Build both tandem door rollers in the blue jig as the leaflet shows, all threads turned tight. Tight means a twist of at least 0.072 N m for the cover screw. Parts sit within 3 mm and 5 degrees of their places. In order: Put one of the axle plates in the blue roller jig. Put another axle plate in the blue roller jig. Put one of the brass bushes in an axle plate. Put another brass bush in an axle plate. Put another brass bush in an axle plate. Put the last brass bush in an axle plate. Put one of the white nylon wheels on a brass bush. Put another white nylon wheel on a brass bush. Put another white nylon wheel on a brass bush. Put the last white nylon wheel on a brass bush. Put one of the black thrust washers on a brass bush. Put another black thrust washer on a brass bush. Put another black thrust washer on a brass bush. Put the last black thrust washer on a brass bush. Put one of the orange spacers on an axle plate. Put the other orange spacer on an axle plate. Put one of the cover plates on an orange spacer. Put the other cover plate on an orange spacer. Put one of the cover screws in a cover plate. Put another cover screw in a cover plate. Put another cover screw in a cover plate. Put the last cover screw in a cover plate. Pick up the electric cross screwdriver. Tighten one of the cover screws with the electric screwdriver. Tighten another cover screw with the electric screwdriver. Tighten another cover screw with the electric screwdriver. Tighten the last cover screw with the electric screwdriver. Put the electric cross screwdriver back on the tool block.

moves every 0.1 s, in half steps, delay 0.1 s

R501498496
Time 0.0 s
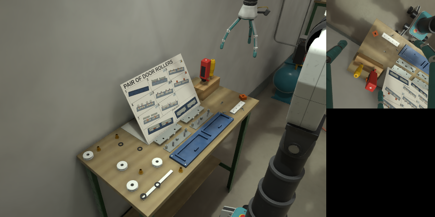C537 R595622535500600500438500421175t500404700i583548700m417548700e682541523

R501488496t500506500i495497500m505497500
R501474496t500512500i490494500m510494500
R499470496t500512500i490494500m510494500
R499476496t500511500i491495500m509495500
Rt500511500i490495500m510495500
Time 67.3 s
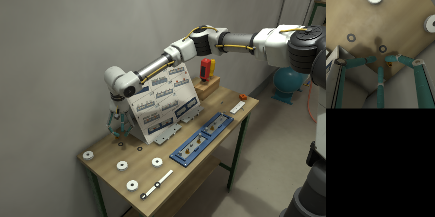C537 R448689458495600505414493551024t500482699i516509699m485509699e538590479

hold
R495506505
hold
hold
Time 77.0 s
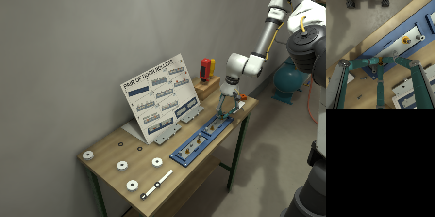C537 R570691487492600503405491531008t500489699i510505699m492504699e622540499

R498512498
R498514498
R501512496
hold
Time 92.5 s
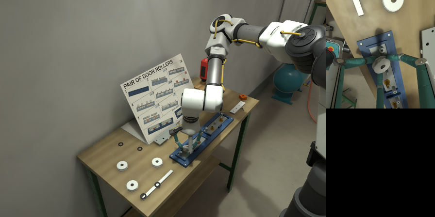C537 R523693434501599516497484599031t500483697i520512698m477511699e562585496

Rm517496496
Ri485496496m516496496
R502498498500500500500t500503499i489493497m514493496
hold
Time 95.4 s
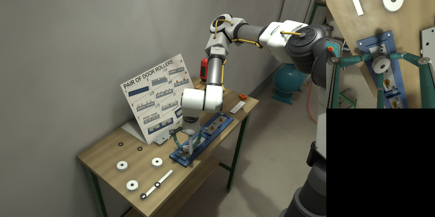C537 R523693434501599516497484599051t500468700i528516700m472516699e562585496

R502460498490500501500
R501446504480498501500
R503444510469498502500
R502458512473500502500
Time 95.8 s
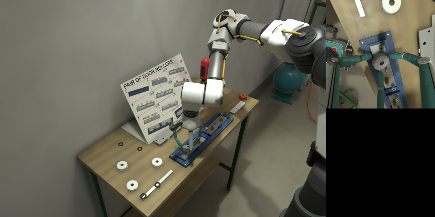C537 R523688434500600510496490599051t500468700i528516700m472516699e565581498

R501474508482500501500
hold
hold
hold
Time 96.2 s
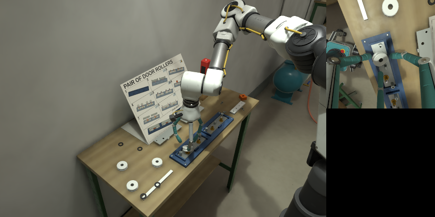C537 R523684435500600500496500600051t500468700i528516700m472516699e573573501

hold
Rt500503500i497499500m502499500
Rt500508500i492496500m507496500
Rt500512500i489494500m510494500
Rt500512500i489494500m510495500
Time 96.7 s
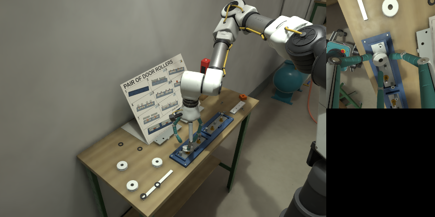C537 R523684435500600500496500600045t500472700i525514700m475514699e573573501

Rt500503499i496498499m503499499
Rt500507498i491495497m509495498
Rt500502500i498499500m503498500
Rt500503500i496498500m503498500
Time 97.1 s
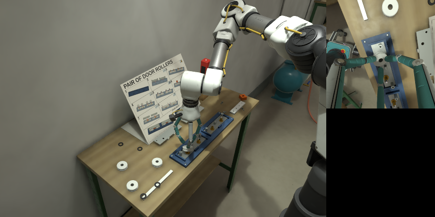C537 R523684435500600500496500600023t500482698i515508698m484509698e573573501

Rt500498501i502501501m498501501
Ri502501501
Rt500499501
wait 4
R502502498
R502506500
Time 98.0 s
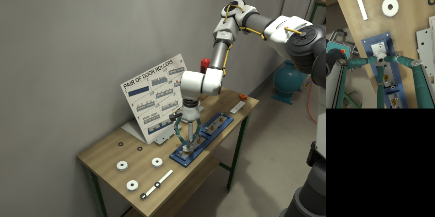C537 R523684435500600500496500600020t500483700i514508700m486508699e573573501

R504508501
R504508499
R503508496
R503506494
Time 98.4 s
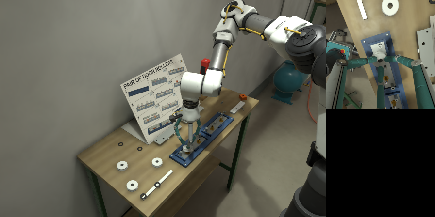C537 R523685435500600500496500600020t500484700i514508700m486508699e573574501

R503506494
R503506494
R503508494
R503508494
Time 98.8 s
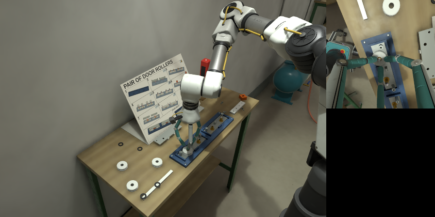C537 R523687434500600500496500600020t500484700i514508700m486508699e572574501

hold
hold
R502500498
hold
hold
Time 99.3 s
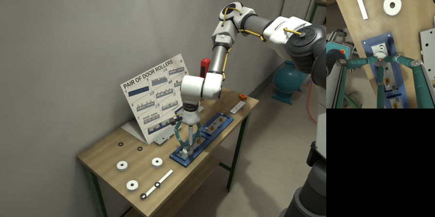C537 R523688434500600500496500600020t500484700i514508700m486508699e571575501

R502482498t500495500i505503500m495503501
R502468498t500489500i510506500m490505501
R502456498t500485500i513508500m487508501
R504458499t500489500i510506500m490506500
R504470499
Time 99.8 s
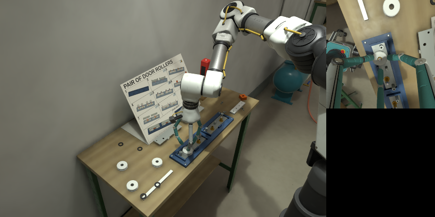C537 R523685434500600500496500600042t500472700i523514700m477513700e572574501

R502482498
hold
hold
hold
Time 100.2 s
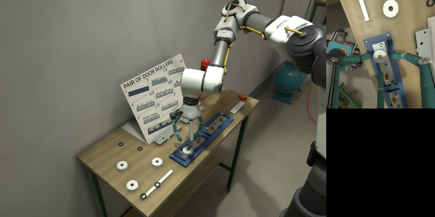C537 R523681434500600500496500600054t500467700i529517700m471517700e574572501

hold
B500500496
B500502483
B499503465
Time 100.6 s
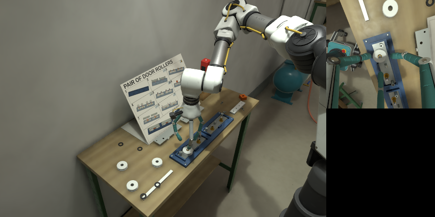C537 R523681435500600500497500600054t500467700i529517700m471517700e574572502

B499505449
R507496497 B499505439
B499506435
B499505438
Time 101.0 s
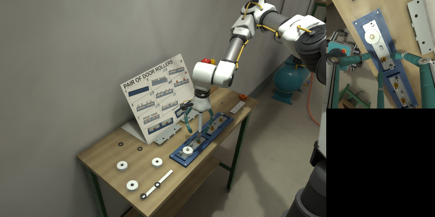C537 R537681447500600500513500599054t500467700i529517700m471517700e594572505

B499504448
B499503463
B500502482
hold
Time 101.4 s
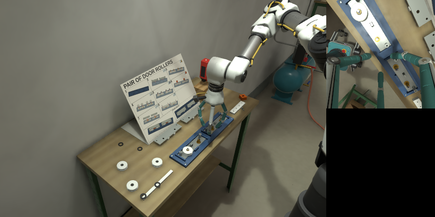C537 R550681456499600500526501597054t500467700i529517700m471517700e617572506

hold
hold
hold
hold
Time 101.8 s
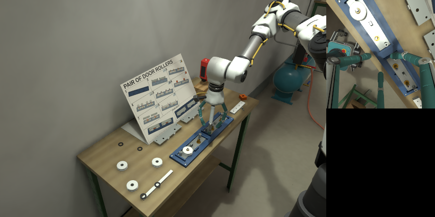C537 R550681456500600500526500597054t500467700i529517700m471517700e618572505

hold
R479498489
R456500480
R420504464
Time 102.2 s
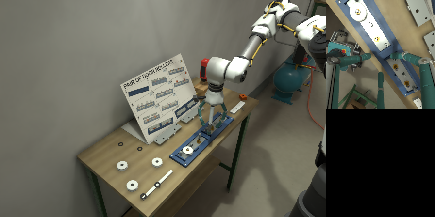C537 R548681456499600500526500597054t500467700i529517700m471517700e617573505

R394506452500502500500
R373508443
R363506440
R359506439502502500500
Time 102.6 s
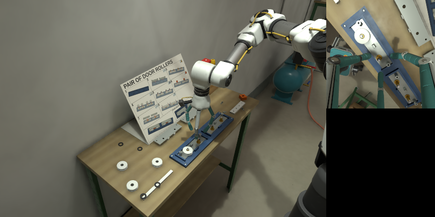C537 R532683449500600499527501596054t500467700i529517700m471517700e604583504

R360506437e376564450
R360506437502504500500e373556439
R360506437e380548434
R360506437e383544427
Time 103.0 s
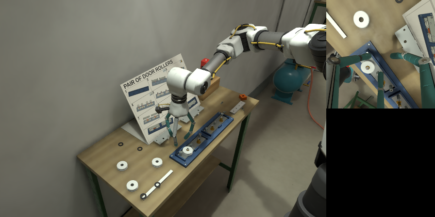C537 R510684440500600500528500596054t500467700i529517700m471517700e584594496

R359506439500502502500e388538421
R359506439e389532413
R359506439e392526406
R360508437502502502500e394520398
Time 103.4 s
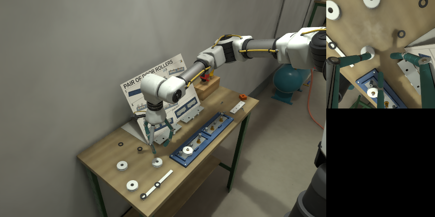C537 R488686431501600500529500596054t500467700i529517700m471517700e565601484

R362506438e397514390
R365506440502502502500e402508383
R373506443e410504380
R399514455e432504397
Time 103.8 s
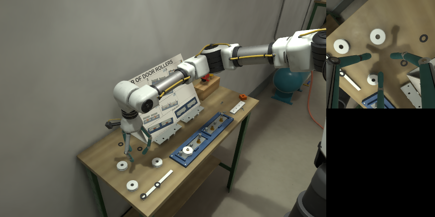C537 R466687422501600500530500595054t500467700i529517700m471517700e548604467

R434524468502502502500e455510421
R464520485e476506454
hold
R496504497
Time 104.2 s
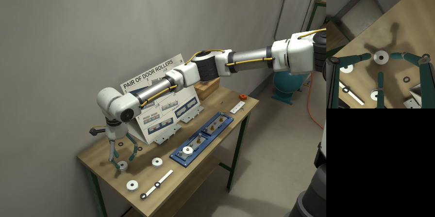C537 R455691418501600500531500595054t500467700i529517700m471517700e539604453

hold
R502498498500500502500
hold
hold
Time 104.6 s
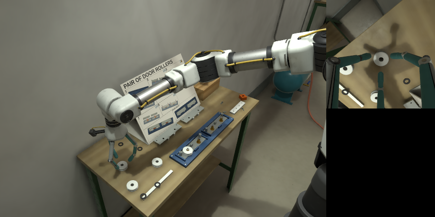C537 R454691418500600500531500595054t500467700i529517700m471517700e538604452

R502508500
R500520502
R500530502
R500530500
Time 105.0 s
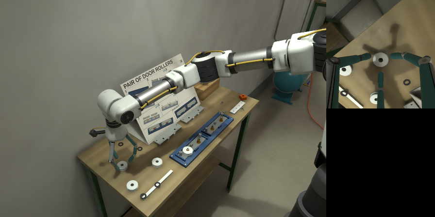C537 R454693418500600500531500595054t500467700i529517700m471517700e539605452

R502524498
R502518498
hold
hold
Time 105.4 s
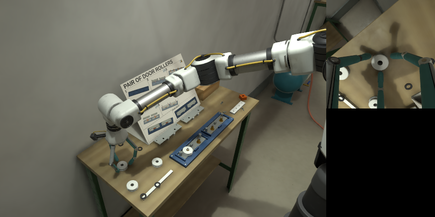C537 R454697418500600500531500595054t500467700i529517700m471517700e539607451

hold
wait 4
R504496499
hold
hold
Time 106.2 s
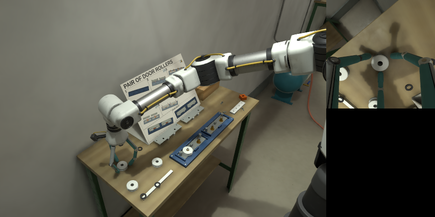C537 R454698418500600500531500595054t500467700i529517700m471517700e539607451

hold
Rt500504500i497498500m503498500
Rt500506500i495497500m505497500
Rt500506500
Rt500506500i495497500m505497500
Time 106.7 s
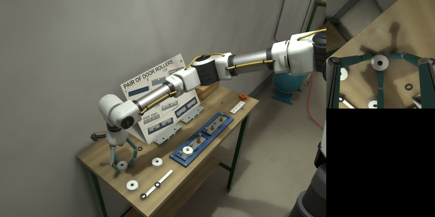C537 R454698418500600500531500595047t500471700i526515700m474515700e539607451

Rt500506500i495497500m505497500
Rt500506500i495497500m505497500
Rt500503499i496498499m504497499
Rt500507498i491495497m510494497
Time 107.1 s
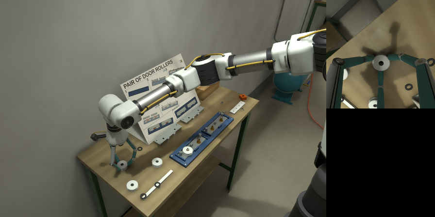C537 R454697418500600500531500595038t500476700i522513700m477514700e539607451

Rt500511496i486492495m515491495
Rt500512496i485491495m515491494
Ri486492495
Rm515491495
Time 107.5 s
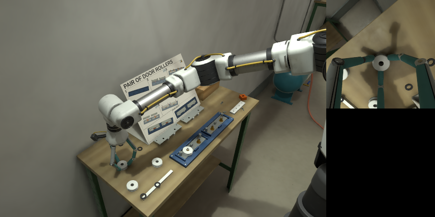C537 R454698418500600500531500595036t500477699i521512700m478513700e539607451

hold
hold
R508476501
R519458509
R551454528
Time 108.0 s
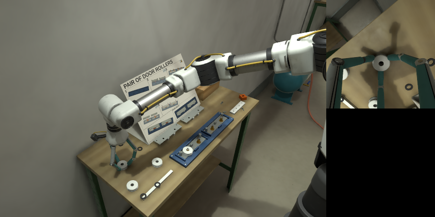C537 R454697418500600500531500595036t500477699i521512699m478513699e539607451

R586464549e560488600
R614476565e582488619
R627482575e597486623
R633486576t500510497i485493495e602482616
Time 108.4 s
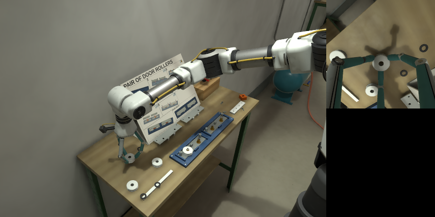C537 R464691424499600500531500595036t500477699i521512699m478513699e547605464

R634488576
R634486576
R636486576
R636486576
